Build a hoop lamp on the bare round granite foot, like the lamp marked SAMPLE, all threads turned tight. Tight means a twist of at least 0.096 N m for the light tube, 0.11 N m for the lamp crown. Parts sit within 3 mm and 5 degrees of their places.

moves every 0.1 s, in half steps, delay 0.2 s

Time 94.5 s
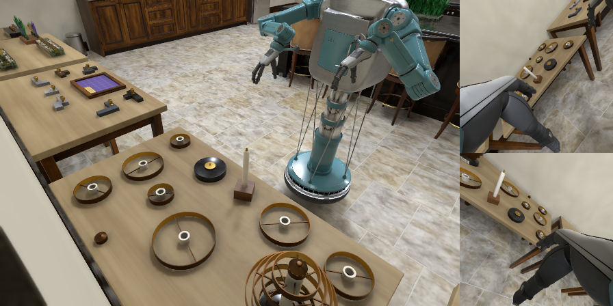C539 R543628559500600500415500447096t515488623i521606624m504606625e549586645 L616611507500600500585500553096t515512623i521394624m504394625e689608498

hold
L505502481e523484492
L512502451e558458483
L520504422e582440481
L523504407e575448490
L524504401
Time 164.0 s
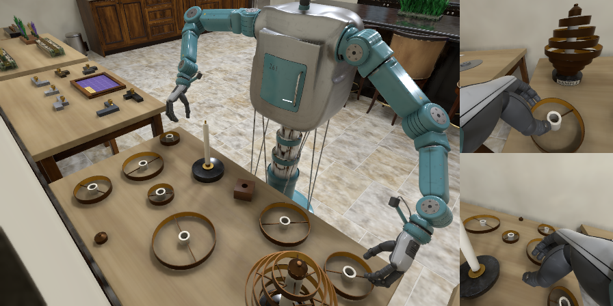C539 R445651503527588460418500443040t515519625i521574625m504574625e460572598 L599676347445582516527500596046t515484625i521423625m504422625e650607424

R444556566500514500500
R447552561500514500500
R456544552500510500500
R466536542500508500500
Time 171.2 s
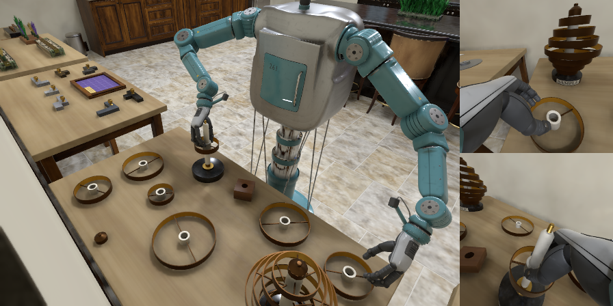C539 R478662465531591472435498424027t515527624i521568625m504569625e453592558 L598678347444582516527500596046t515484625i521423625m504422625e647610425

R500564502 L473540506
R500548500 L479530505
R498526500t500513497i499493499 L488518504
Rt500510497i499495499m501494498
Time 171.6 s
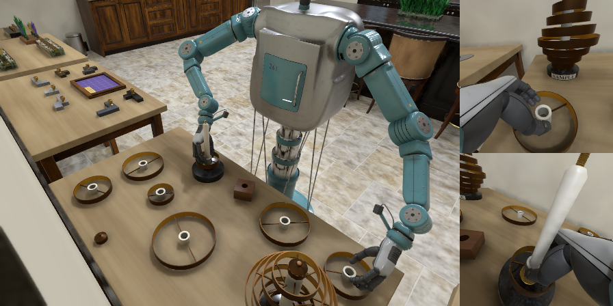C539 R478678465531591472434498424026t515527624i521567625m504569625e457601557 L592688349444582515527501596046t515484625i521423625m504422625e640615425

Rt500512497
Rt500514496i500493498m501494498
Rt500516496i500492498m500493498
Rt500508498i500496499m500497499 Lt500495500i500505500m500505500
R500502500t500499500i499500500m500500501
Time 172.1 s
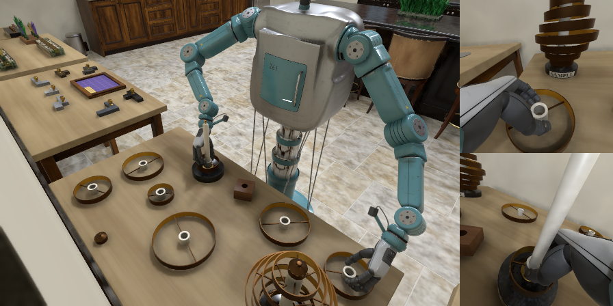C539 R478680465530591471434498425026t515527624i521567625m504569625e457602557 L591689349444582515527501596046t515484625i521423625m504422625e640616425

R500502500500498500500i499501500m500501500 L500500500500498498500t500495500i500505500m500505500
Rt500498500i500502500m500502500 Lt500495500i500505500m500505500
R495484507t500498500i500503500m500502499e490480502 Lt500495500i500505500m500505500
R484454515t500497500i500503500m500503500 Lt500495500i500505500m500505500
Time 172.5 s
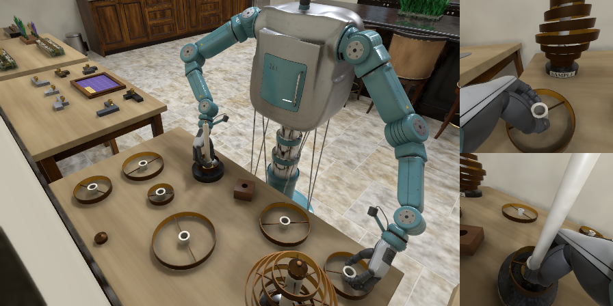C539 R478680465531591472435498424030t515525624i521569625m504570625e457602557 L591689349445582515526500596035t515478625i521429625m504428625e640616425

R469432521500506498500t500497500i500503500 L500500500500498502500t500499500i500501500m500501500
R452428528499514496500t500497500i500502500 Lt500493498i500504499m500502499
R431444527497524496500 Lt501486496i500507498m500503498
R413472524495532495500 Lt501482495i500510497m501505498
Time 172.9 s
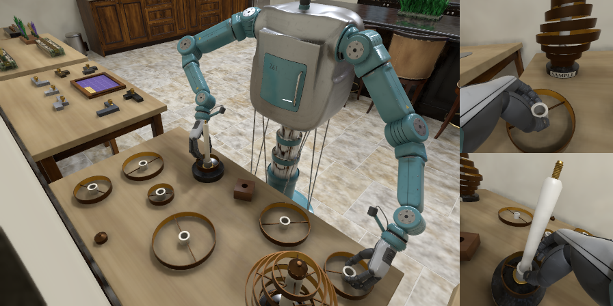C539 R474670468530591470433498426036t515522624i521572625m504573625e454595561 L591689349444582514526500597031t515477625i521431626m504431626e640616425

R400496520495536495500e501490528
R395510517495538495500e503498518 L500498500500498498500i499511497m500507498
R395518517493538497500e504506510 L500480500t501489498i499508498m500505499
R399522516493538497500i500501500e505514505 L498450500t502489498
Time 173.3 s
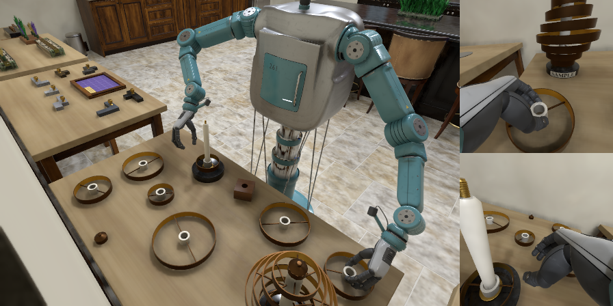C539 R452665473525588460415499447038t515520624i521573625m504573625e453590570 L591689349445582514525500597028t515475624i522432625m504431625e640616426

R401524514493538497500e506518499 L484428515
R401524514493538497500e507522491 L461424537t502487497
R415522512494532499500e506518489 L451440548t502485496i499509498m500506498
R445516509496520501500 L462464539t502483495i499511497
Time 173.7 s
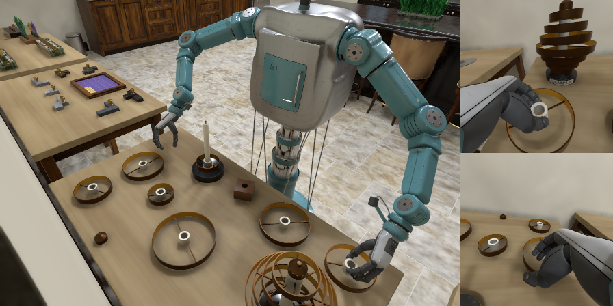C539 R430670476514585450404500472038t515520624i521574625m504573625e454593570 L587676353445583513524501597029t515475624i521432625m504431625e652603424

R466508503498512500500 L476480526t502483496
R472506504498512500500 L477484522
R472506504498512500500 L474484525502502502500t501484496
R472508504498510500500 L476484524e511518520
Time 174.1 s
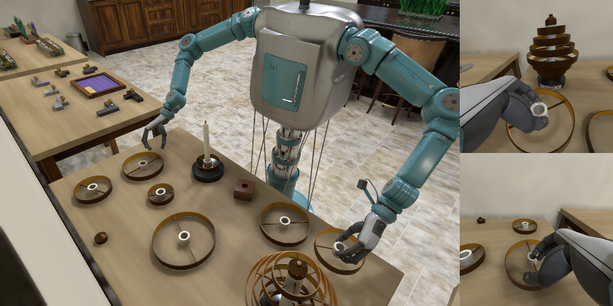C539 R420672478508584446401500484038t515520624i521574625m504573625e455595568 L581671359445582514525501597028t515475624i521432625m504431625e655590418

R474508502498510500500 L479484522e515526528
R464508504498514500500 L471478531e516532534
R446514507496520499500 L448468553e511548543
R451514508496518499500 L434460567498500498500e506558548
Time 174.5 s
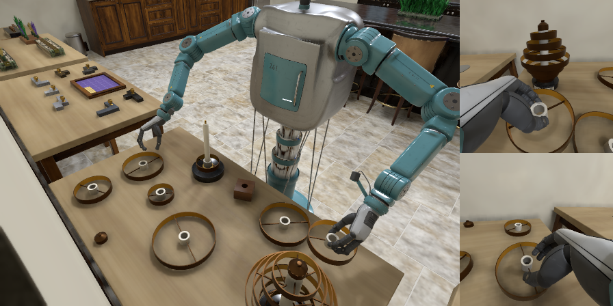C539 R413674479504583445400500493038t515520624i521574625m504573625e455597566 L575667365445582515526500597028t515475624i521432625m504431625e657594423

R474506504498510500500 L428456570
R494500501 L428456570
L427456573
L427456573
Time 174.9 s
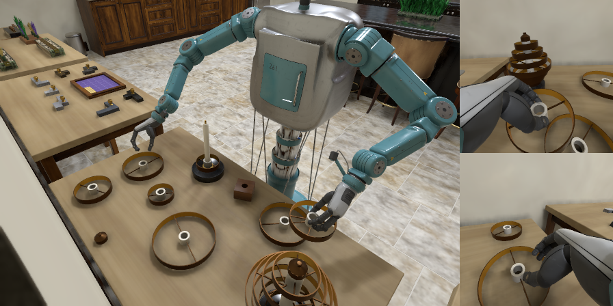C539 R407676480499582443400500501038t515520624i521574625m504573625e456599563 L561658380445583514525501597028t515475624i521432625m504431625e657607432

L427458575
L427460575500502498500e448546504
L427460573e437546500
L427458573e427546500
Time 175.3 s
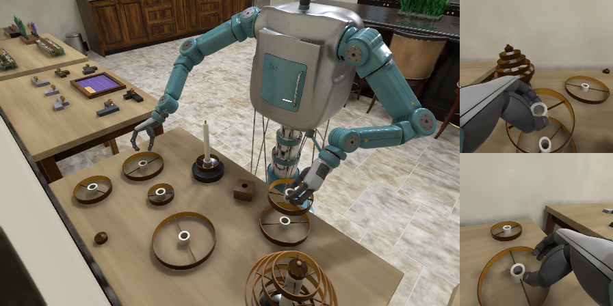C539 R407676480499582443400500501038t515520624i521574625m504573625e456599564 L546649396446583514526501597028t515475624i521432625m504431625e648618435

L427458575e417548503
L427458575e408544505
L427460573e398538506
L427460573e392530511
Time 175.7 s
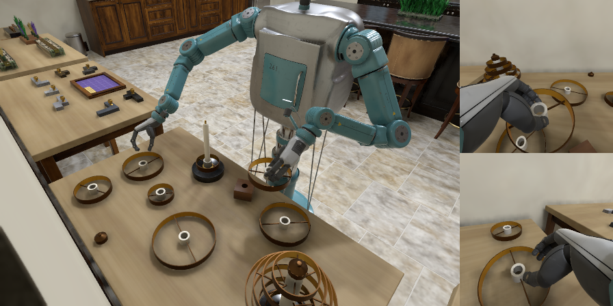C539 R407676480499582443400500501038t515520624i521574625m504573625e456599564 L532641409446583514526501597028t515475624i521432625m504431625e636626435

L427458575500502498500e387524514
L427458575e383516517
L427460573e384508521
L427460573e387496514
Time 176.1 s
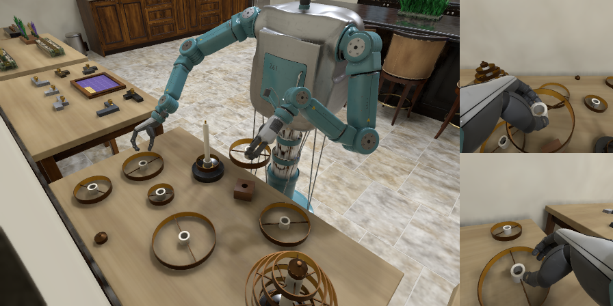C539 R407676480499582443400500501038t515520624i521574625m504573625e456599563 L515631427447584514526501596028t515475624i521432625m504431625e607633439

L425462575e389486516
L425464575e395482527
L425468577e401478538
L425474577500502498500e407468529
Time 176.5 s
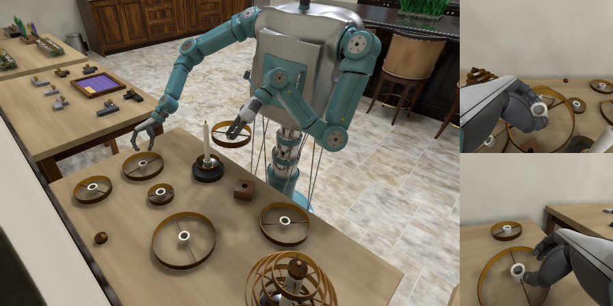C539 R407676480499582443400500501038t515520624i521574625m504573625e456599564 L501624441447584513526501596028t515475624i521432625m504431625e589633442

L423480577e412454508
L430488570e424450496
L441496560e438452494
L458502541e459466497
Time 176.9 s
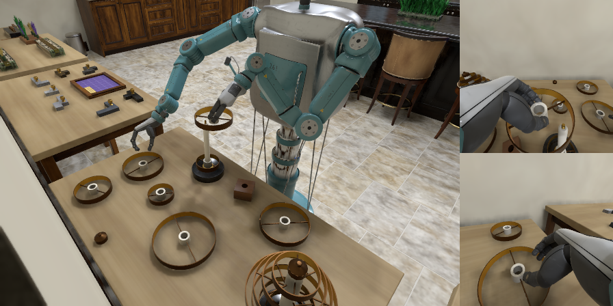C539 R407676480499582443400500501038t515520624i521574625m504573625e456599563 L483619459448585513527501596028t515475624i521432625m504431625e565623447

L481502519e482484499
L497500505
hold
hold
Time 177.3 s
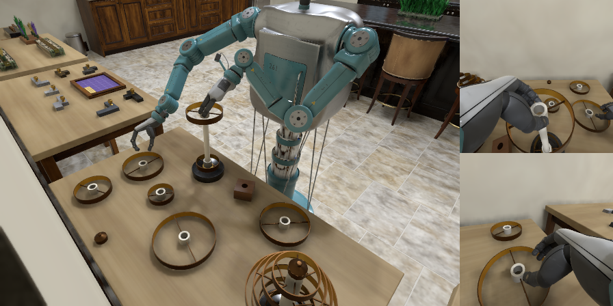C539 R407676480499582443400500501038t515520624i521574625m504573625e456599563 L478619465448585514527501596028t515475624i521432625m504431625e560618447

Rt500497500i500503500m500503500 L502520502e506500489
Rt500496500m500504500 L502538502e511500480
L502546502498500500500e512498476
L500546500e510496474
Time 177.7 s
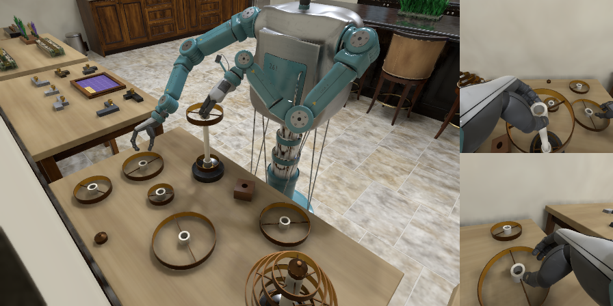C539 R407676480499582443400500501043t515518624i521576625m504576625e456599564 L478623465448584514527501596028t515475624i521432625m504431625e561619445

L500552500e510492472
L500562500t500487497i500509498e515500479
L502578498t500490498i500508498m501505498e523514494
R499504496 L502596500t500488497i500509498m501506498e529526505
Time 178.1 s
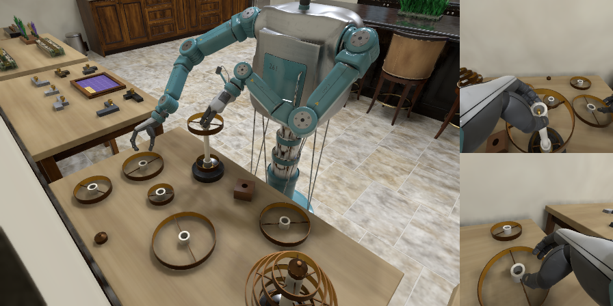C539 R407676480499582443400500501045t515517624i521577625m504577625e456599564 L478633465448584513527502596028t515475624i521432625m504431625e563618440

R500520486 L500606500i500508498m501505498e528528512
R498538474 L500606500t501486497i499509498m500506498e525526516
R497548468 L502598500t502484496i499509498e521522517
R499546466 L502588500i499509498m500507498e515516518
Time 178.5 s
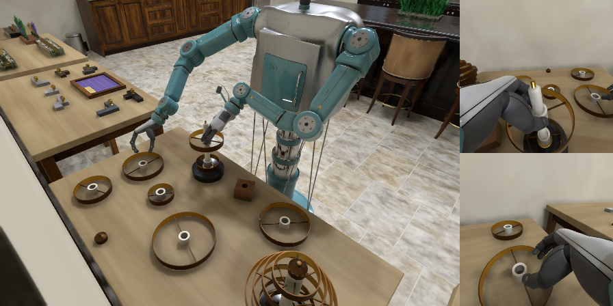C539 R406680477499582443400500501045t515517624i521577625m504577625e457602559 L478656465448584513527502596027t514474624i521433625m504431625e569623442

R501538471 L502570500e510512515
R503530479 L502550500
R500518490 L502528502
hold
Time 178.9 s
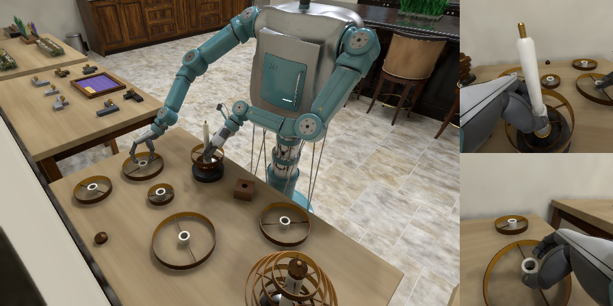C539 R406688471500582443400500501045t515517624i521577625m504577625e462608549 L478672465448584513527502596027t515474624i521433625m504431625e572626445

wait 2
R500500500
hold
Rt500506500i500496500m500495500 Lt500492499i500505499m500504499
Lt499500500i500501500m500501500
Ri500496500m500495500 Lt500501500i500499500m500499500
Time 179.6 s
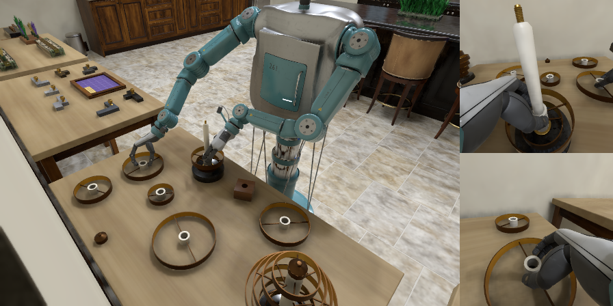C539 R406689470499582443400500501044t515517624i521576625m504576625e462608547 L478673465448584513527502596027t515474624i521433625m504431625e572626445

Rt500504500i500496500m500495500 L502500500500498498500t500501500i500498500m500498500
Rt500504500i500496500m500495500 L510484498t500502500i500498500m500498500
R500500500498498500500m500495500 L525454494t500503500i500498500m500497500
Rt500499500i500496500m500499500 L540430483t500508500i499492500m500493500e526494457
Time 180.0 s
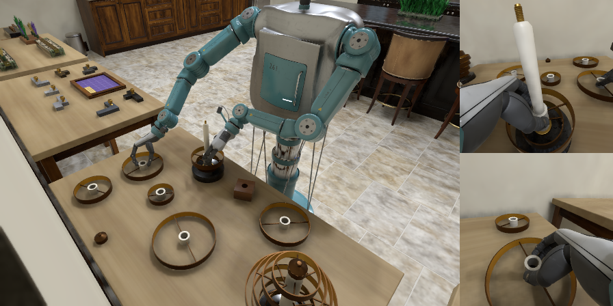C539 R406689470499582443400500501032t515523624i521571625m504570626e462608548 L479672465448585512526502596032t515476624i522430626m504429625e572627445

Rt500502499i500499500m500499499 L546416472502502502500t500507500i499493500m500495500e530486445
R500500500t501509498i500496499m500497498 L544410458502506500500i500495500e532480436
R500500500502498500500t502517496i500493498m500495498 L539412441500508500500t500501500m500499500e534472432
Rt502517496i500491498m500494498 L533416428500508500500e535466429
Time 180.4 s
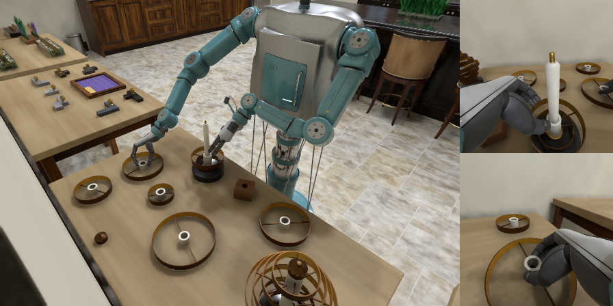C539 R406689470500582442400500500030t515523624i521569625m504568625e462609548 L488655460448584514528501596046t515483624i521423626m504423625e578624434

Rt501516496 L530420422500508500500e538460433
R500480500i499491498m501493498 L528424421500508500500e540456435
R500448500 L525426419502508500500
R512422498500502500500 L525428417502508498500
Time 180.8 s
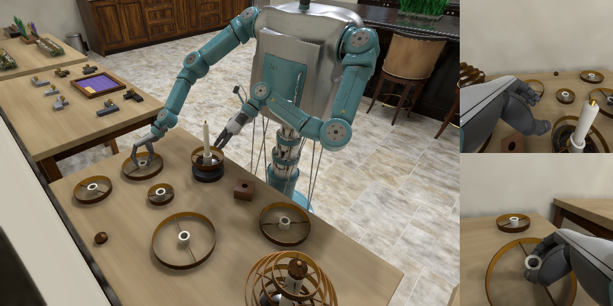C539 R406688470500582443400500499028t515526624i522568625m504568625e461607549 L495638444449584517534501594046t515483624i521423626m504423626e586616419

R532408499500506500500e468446550 L525428415500508500500
R550404498500508500500 L525428415500508500500
R558404497502508498500 L523428417500506500500
R562406496502508498500 L522434423500506500500
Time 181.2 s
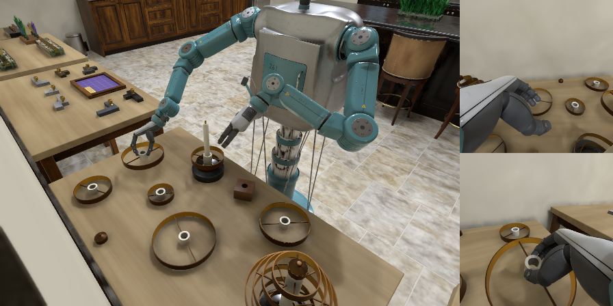C539 R412669470498582443400499503028t515525624i521568625m504568625e455597559 L500623426451584521539500592046t515483624i521423626m504423626e596605408

R564406494502508500500e487466518 L520444434500506500500e536452472
R566410493502508500500e487466506 L513460453500504500500
R568410495502508500500 L506482477
R568412495502508500500
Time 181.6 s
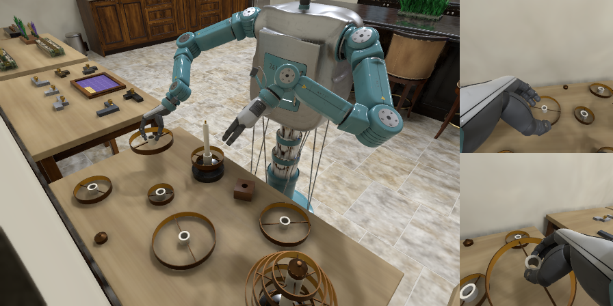C539 R425650469494583444400500509028t515525624i521568625m504568625e452590563 L504611412452584523543500590046t515483624i521423626m504423626e603596402

R568412495502510500500 L500500500500500500500
R572412492502510498500e493478471
R578416491500508498500e494478461 L500500500
R584426491502508500500e497484444
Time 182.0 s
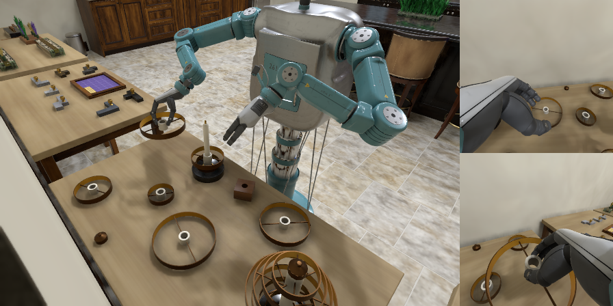C539 R440631468491584446401500516028t515525624i521568625m504568625e451585560 L504610412452585523543500590046t515483624i521423626m504423626e604596402

R592440491502508500500e503494431
R600456490502508500500e509502419
R606476491502510500500e517500404
R602494490502508498500e516468400
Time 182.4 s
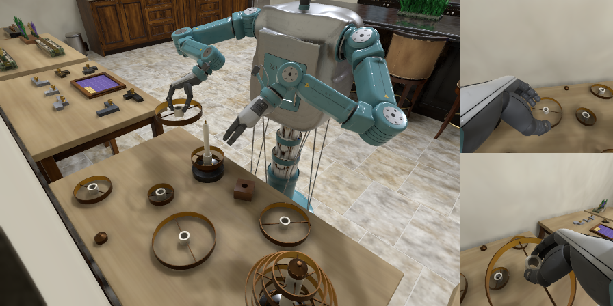C539 R459618467488584447402500522028t515525624i521568625m504568625e451584547 L504610412452585523543500590046t515483624i521423626m504423626e604596402

R588510490500506498500e517438406
R560514494500506500500e517442428
R528508498e510470464
hold
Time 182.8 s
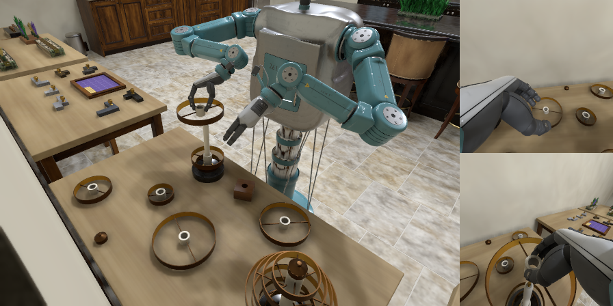C539 R477619465485584448404500527028t515525624i521568625m504568625e454575529 L504610412452584523543500590046t515483624i521423626m504423626e604596402

R498502500
hold
R500502500
R504516499
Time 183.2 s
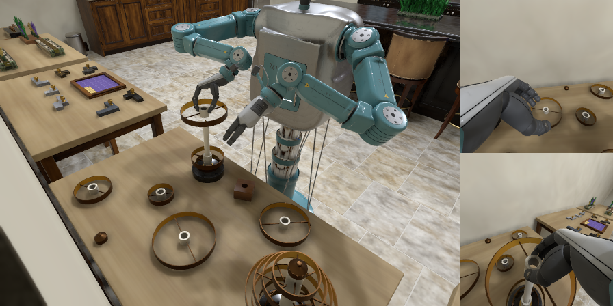C539 R477619465485585449404500527028t515525624i521568625m504568625e454574528 L504610412452585523543500590046t515483624i521423626m504423626e604596402

R506534499500500502500
R504542499
R502542500
R500544500e506518497
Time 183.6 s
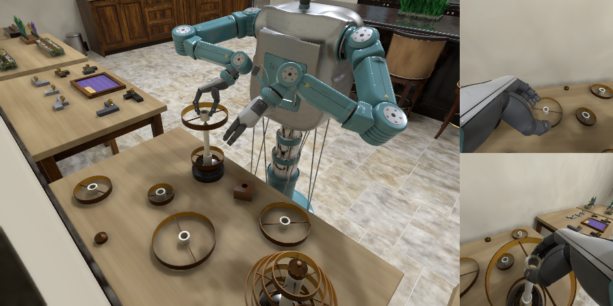C539 R478625465485585449404499527028t515525624i521568625m504568625e455577527 L504610412452585523543500590046t515483624i521423626m504423626e604596402

R500550500e506520497
R500562500
R500578500
R500588500
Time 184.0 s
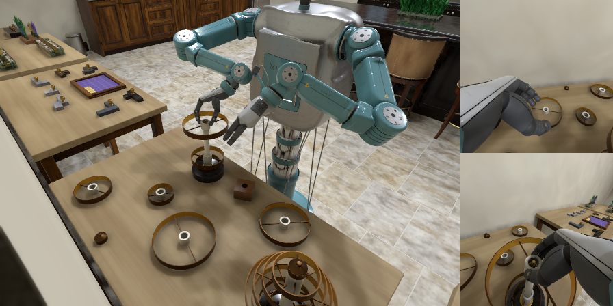C539 R478636465485585449404499527028t515525624i521568625m504568625e457583527 L504611412452585523543500590046t515483624i521423626m504423626e604596402

R500594500e520564511
R500588502e521566517
R502576502e522564521
R502560500e520556521
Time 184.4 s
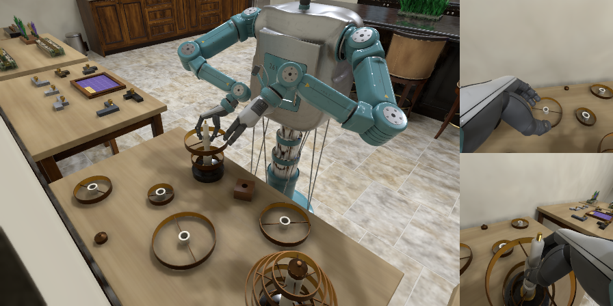C539 R478653465485585449404499527028t515525624i521568625m504568625e459592528 L504610412452584523543500590046t515483624i521423626m504423626e604596402

R500544500e517544519
R498524500e510524513
Rm500494499
hold
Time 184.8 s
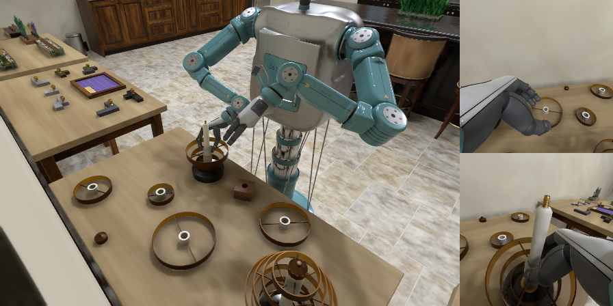C539 R478665465485584449404499527028t515525624i521568625m504568625e464605532 L504610412452584523543500590046t515483624i521423626m504423626e604596402

hold
Rt500508499i500496499m500497499
Rt501500500i500499500m500500499e504510510
R500502500500498500500t500499500i500501500m500501500
R501498504t500499500i500502500m500502500e503512516
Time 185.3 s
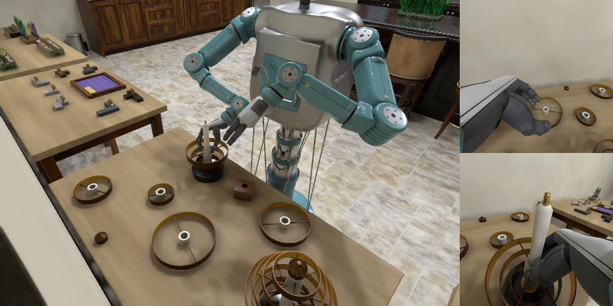C539 R478665465485584449404499527029t515524624i521568625m504568625e464605533 L504610412452584523543500590046t515483624i521423626m504423626e604596402

R505472517t500499500i500503500m500503500e499514529
R507444533t500498500i500503500m500503500e495514543
R499426547498496500500t500493500i500506500m500507500e488508563
R480424550498494500500t500494500e477492573
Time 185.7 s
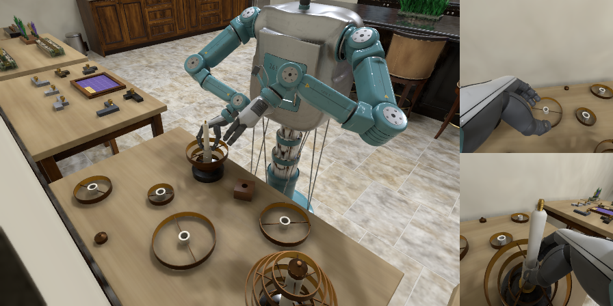C539 R479661468485585449403499526033t516523624i521571625m504571625e464607536 L504611412452584523543500590046t515483624i521423626m504423626e604596402

R442446542498490500500
R409472525498488500500
R393492503498488500500
R392502481498488500500
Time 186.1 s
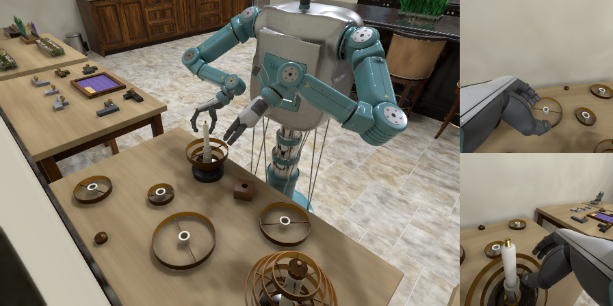C539 R468648477489584447402499520045t515517624i521577625m504577625e458602556 L504610412452584523543500590046t515483624i521423626m504423626e604596402

R400506455498488500500e484464513 L500500500
R409508438498486500500e487474484
R419508424498486500500e492486465
R426508417498488500500e498494450
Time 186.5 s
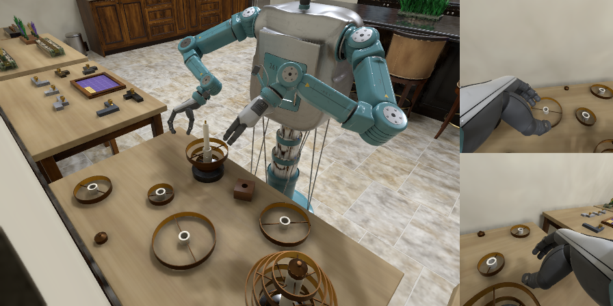C539 R447649469494583445401499510045t515517624i521577625m504577625e454594561 L504610412452584523543500590046t515483624i521423626m504423626e604596402

R433506410498488498500e502496437
R436506407498488498500e507498428
R438508407498488500500e512498423
R441508408498488500500e517498418
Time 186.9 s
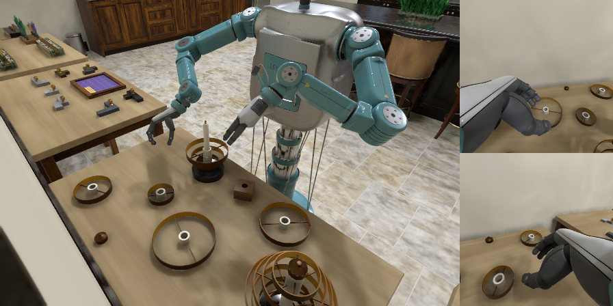C539 R432651451500583444400500501045t515517624i521577625m504577625e454593549 L504610412452585523543500590046t515483624i521423626m504423626e604596402

R448506419498490500500e519496420
R461504433498492500500
R477502459
R493502485500498500500
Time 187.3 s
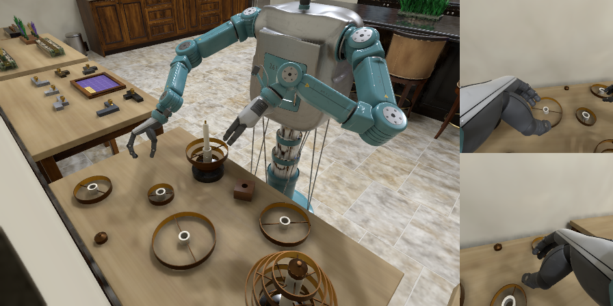C539 R421652435504582443400500493045t515517624i521577625m504577625e457592533 L504611412452585523543500590046t515483624i521423626m504423626e604596402

hold
hold
hold
B500498503
B499493511
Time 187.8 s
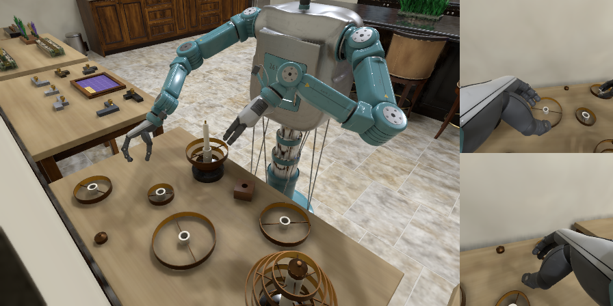C539 R420652433505582443400500493045t515517624i521577625m504577625e458592530 L504610412452584523543500590046t515483624i521423626m504423626e604596402

B499485523
B500477536
B500470547
B500464556
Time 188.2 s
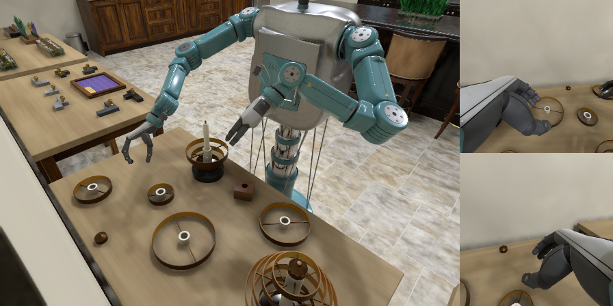C539 R422652429507582443401500488045t515517624i521577625m504577625e454592527 L507610412451584521539500592046t515483624i521423626m504423626e608596409

R500500500 B500459563
B500456569
B500454573
B501453575
